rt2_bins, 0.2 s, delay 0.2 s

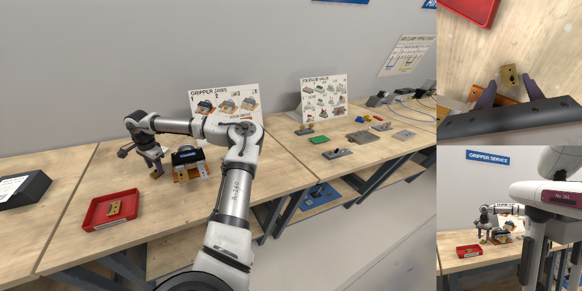R 755 48 924, 0 1 -100, 82 57 1, 56. Base. Camera 249 -33 1385, 73 -31 -61, -39 -92 0

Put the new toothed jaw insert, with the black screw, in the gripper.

0 128 128 120 128 128 128 126 128 128 128
